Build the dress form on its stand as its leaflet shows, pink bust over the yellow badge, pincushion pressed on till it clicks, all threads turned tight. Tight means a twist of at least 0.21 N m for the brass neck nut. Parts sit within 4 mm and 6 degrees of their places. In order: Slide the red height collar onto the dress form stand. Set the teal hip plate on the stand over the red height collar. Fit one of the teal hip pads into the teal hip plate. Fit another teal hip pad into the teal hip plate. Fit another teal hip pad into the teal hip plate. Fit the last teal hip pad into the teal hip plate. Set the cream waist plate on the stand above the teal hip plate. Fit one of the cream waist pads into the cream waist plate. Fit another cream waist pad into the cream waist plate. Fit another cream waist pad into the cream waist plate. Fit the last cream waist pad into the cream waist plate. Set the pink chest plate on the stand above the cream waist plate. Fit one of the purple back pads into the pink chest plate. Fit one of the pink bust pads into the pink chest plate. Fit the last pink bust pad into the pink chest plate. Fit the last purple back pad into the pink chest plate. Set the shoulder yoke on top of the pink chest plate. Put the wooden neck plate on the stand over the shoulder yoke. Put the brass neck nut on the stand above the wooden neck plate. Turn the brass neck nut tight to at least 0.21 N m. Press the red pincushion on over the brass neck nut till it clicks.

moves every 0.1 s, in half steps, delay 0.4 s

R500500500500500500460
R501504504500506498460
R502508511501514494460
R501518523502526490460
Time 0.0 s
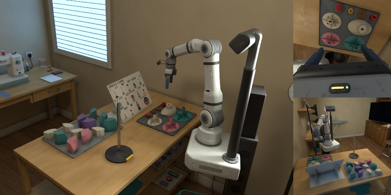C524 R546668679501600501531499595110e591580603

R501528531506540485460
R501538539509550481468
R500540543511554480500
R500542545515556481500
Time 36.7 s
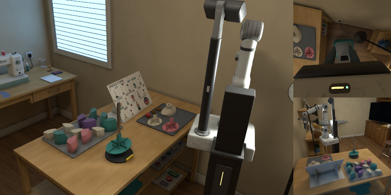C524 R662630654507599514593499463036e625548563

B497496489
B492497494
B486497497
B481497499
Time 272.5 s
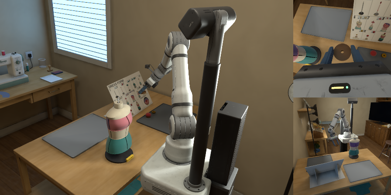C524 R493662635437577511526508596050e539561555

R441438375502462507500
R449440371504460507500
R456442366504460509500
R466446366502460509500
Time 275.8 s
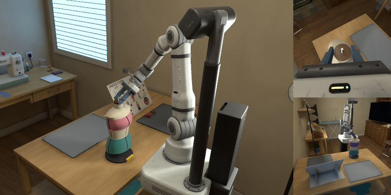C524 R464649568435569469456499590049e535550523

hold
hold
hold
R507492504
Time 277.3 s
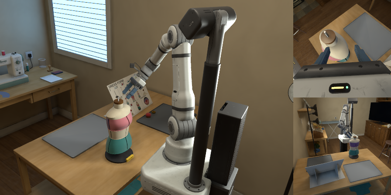C524 R475649587438574476471506595072e536551530

R557572612498536483500
R559570613498536483500
R557568614500534484500
R555568616501532486500
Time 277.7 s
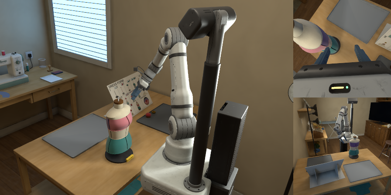C524 R485663611445582488497513599072e534557547

R552568617501530488500
R552568619503530488500
R550568619504530491500
R548566618506530491500
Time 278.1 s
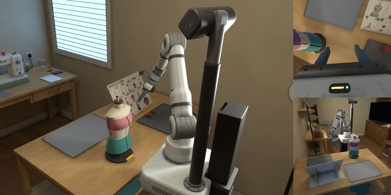C524 R497677634453588498522514596072e535567564

R546566618506528493500
R546570618506528493500
R549574614506528493500
R552576611508530494500
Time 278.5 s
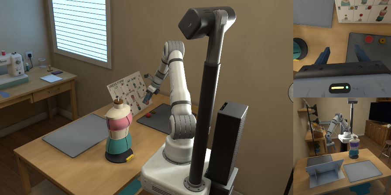C524 R507691657460591508543511590072e537581579

R550578600510528494500
R545580589509524496500
R529572567507518498500
R511558542505512497500
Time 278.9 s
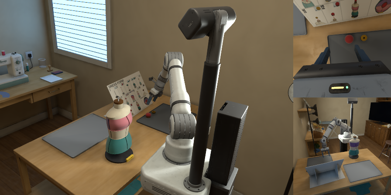C524 R517704681467593518559506580072e540599593

R499536520
R496516507
R500504502
hold
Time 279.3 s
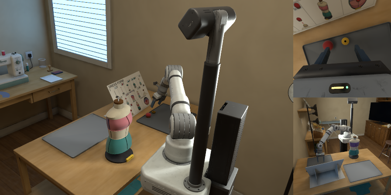C524 R526720698474593527572501569072e543621602

hold
R495514505500500500481
R491532510
R487548511
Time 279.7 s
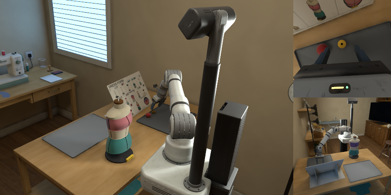C524 R526725701475593528574499568072e542626603

R487548513
R487544511
R489536510
R494520507
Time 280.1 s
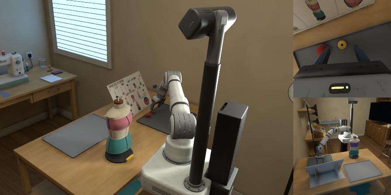C524 R525728702475593528574499568066e542630604

hold
R500498500
R500500500
hold
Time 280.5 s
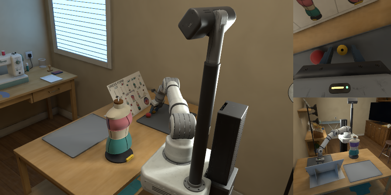C524 R522737705475593528574499568053e540642605

hold
R500498500500500500460
R500498500500500500460
R500500500500500500460
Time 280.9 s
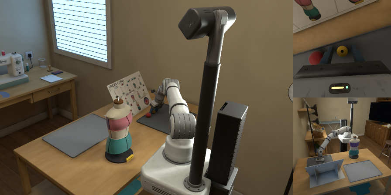C524 R522737705475593528574499568053e540642605

R500500500500500500460
R500500500500500500463
hold
hold
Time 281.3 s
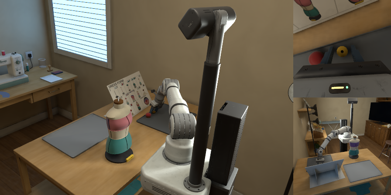C524 R522737705475593528574499568046e540642605

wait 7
R500488498
R500466500
R485440494500492500500
R461426481499478496500
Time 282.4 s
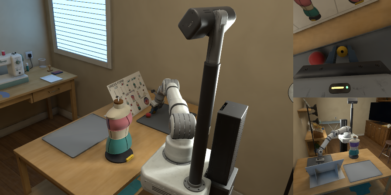C524 R522737705475593528574499568030e540642605

R432418465499464494500
R411416450498452491500
R403414440498446491500
R403416432498442491500
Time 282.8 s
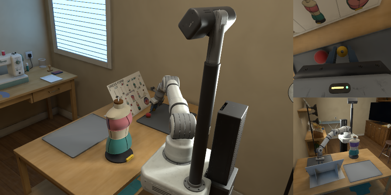C524 R520730704474593528571499570030e540637605

R407416424498442491500
R412416419498442491500
R418416415498442491500
R421418409498440493500
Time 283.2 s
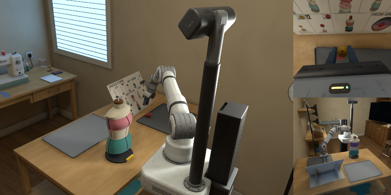C524 R503713694473594518544496590030e532621601

R426418404495440495500
R432420399497440495500
R439420395497440495500
R444422390497440495500
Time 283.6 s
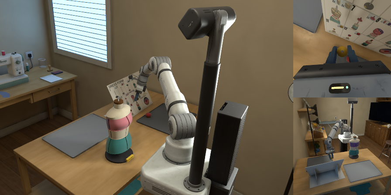C524 R485696678474596507505495600030e523604593

R451422386495440497500
R458424383495440497500
R465424379494440499500
R470426376494440499500
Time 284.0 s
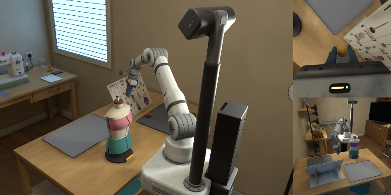C524 R472680657477597494464497593030e516590582

R479428374494438499500
R485430373494438499500
R494432371492438500500
R501434369492438500500
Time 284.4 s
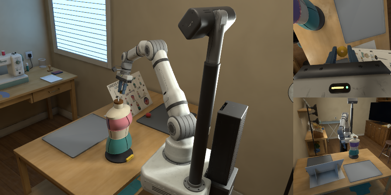C524 R464665633484597483429500570030e513576568

R509436367489438502500
R518438366489436502500
R527440371489436502500
R534444374487438501500
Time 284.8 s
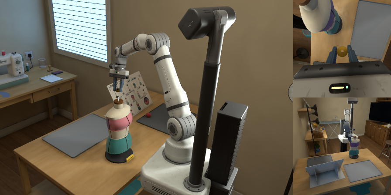C524 R461650604495596474404503529030e514562548

R532458391487446501500
R523478419490456500500
R507500454492470500500
R491520486494484501500
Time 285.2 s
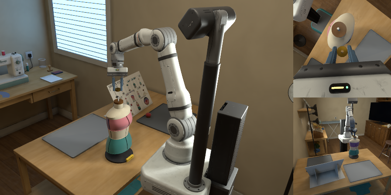C524 R465639581505595469400502491030e519556535

R487524501498494500500
R493514504500498500500
hold
R500500500
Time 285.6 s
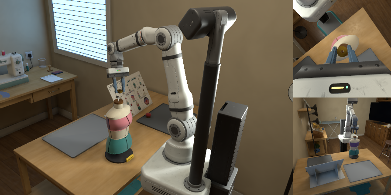C524 R469636567514593465407500464030e524552526

hold
hold
hold
R500504502
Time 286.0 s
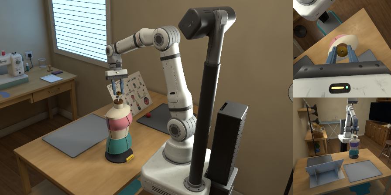C524 R467639567514593465407500462030e521553527

R499512506502500500500
R499516506
R500516502
R500518498
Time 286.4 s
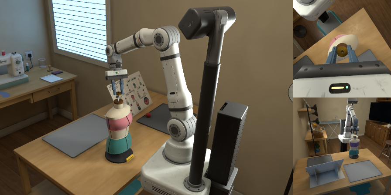C524 R467639568514593465407500462030e521553528

R500526498
R500530500
R498522501
R497522503
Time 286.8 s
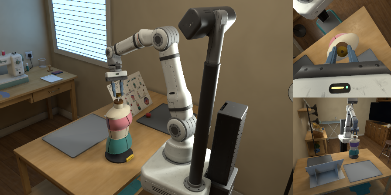C524 R467641568514593466407500462030e520553528

R497516503
hold
hold
hold
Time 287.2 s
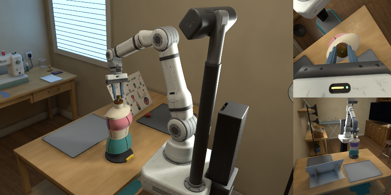C524 R467645568514593466407500462029e520554529

hold
R497490503
R497476503
R497464503
R500464502
R500478502
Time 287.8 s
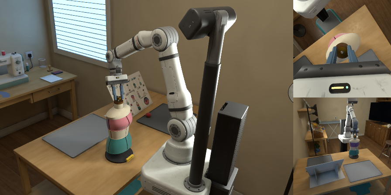C524 R467646568514593466407500462029e519554529

hold
hold
R500500500
hold
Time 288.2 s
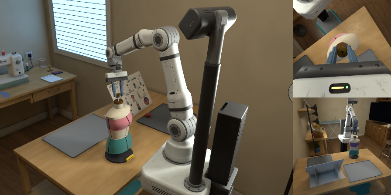C524 R467641568514593466407500462029e521553528

hold
R500500500504500501500
R500500500508500502500
R500502498511500505500
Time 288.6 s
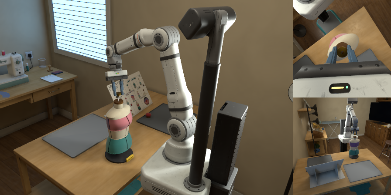C524 R467640568514593466407500462029e521553528

R502502499511500505500
R502502499511500505500
R500504498509500504500
R499508498506500501500
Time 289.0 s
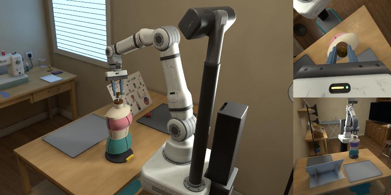C524 R467640568513594469407501462029e522552526

R500510500
hold
hold
R500500500
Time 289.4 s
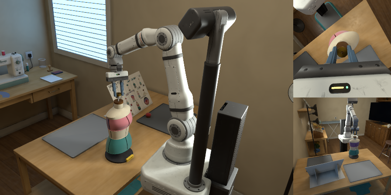C524 R467641568511596475407500462029e524551524

hold
hold
R500508500
R500518500
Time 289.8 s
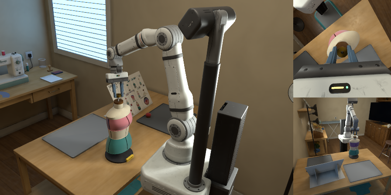C524 R467642568511597476407501462029e524551524

R500524500
R500520500
R500512500
hold
hold
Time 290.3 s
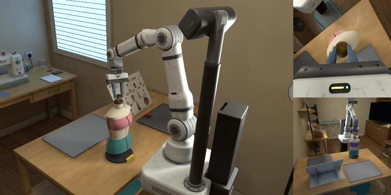C524 R467644568511597476407501462029e524552524

hold
R498500500500520500500
R496500499500546500500
R494500501500578500500
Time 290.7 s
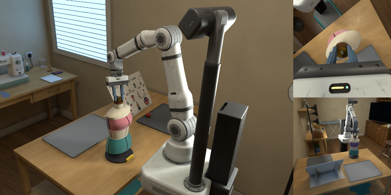C524 R467647568511597476407501462029e523552525

R492500500500600500500
R491500502500614500500
R491500504500616500500
R493500504500616500500
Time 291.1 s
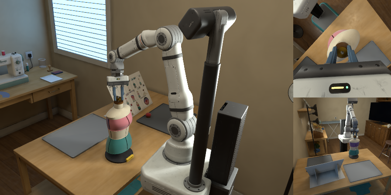C524 R467647568505597475402501482029e524552525

R494500507500616500500
R496500507500614500500
R496500507500608500500
R498500508500602500500
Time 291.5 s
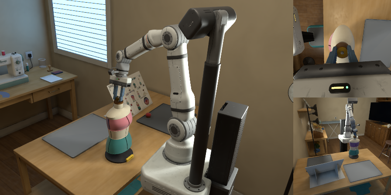C524 R465647568485597479418500557029e530550521

R501500506500596500500
R501500506500590500500
R502500507500586500500
R503500505500582500500
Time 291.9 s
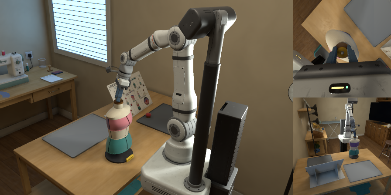C524 R464647569474596495481500598029e536548514

R503500505500580500500
R503500503500578500500
R503500503500580500500
R505500503500582500500
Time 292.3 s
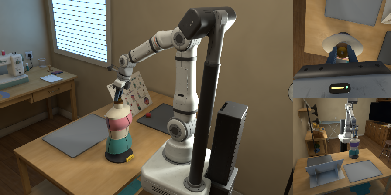C524 R464647570476596512543499590029e540548510

R506500501500584500500
R506500501500590500500
R506500499500594500500
R507500498500602502500
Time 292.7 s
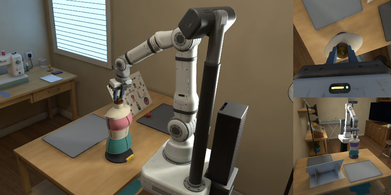C524 R465647571486596523584500555029e540548509

R507500498500608502500
R507500496500614502500
R506500493500616502500
R504500493500618502500
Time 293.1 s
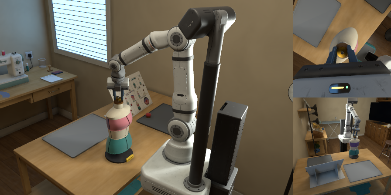C524 R466647572502596528600500495029e536548511

R502500492500618502500
R500500492500618502500
R500500492500614502500
R498500491500606502500
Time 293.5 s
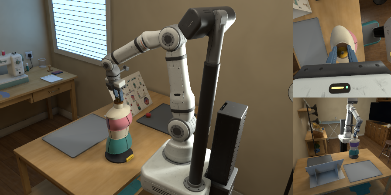C524 R468647571520596519566501425029e528549515

R498500493500590500500
R497500497500556500500
hold
R498500500
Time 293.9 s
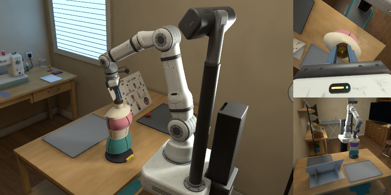C524 R468647570527596499492501400029e521552521

hold
hold
R498500501500478500510
R500500502499454496508
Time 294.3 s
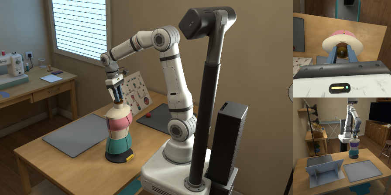C524 R468647569525596490459501409029e520552524

R499498504498422491500
R499498506499398487500
R500496508501384486500
R500496508505382487500
R498498508507382487500
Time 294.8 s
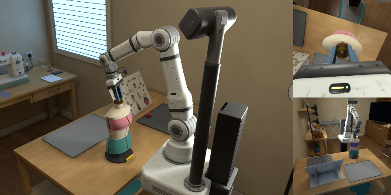C524 R468647569528596495478501402036e520552523

R495498505509384490500
R495496505512384493500
R493496502512384495500
R494498501509386496500
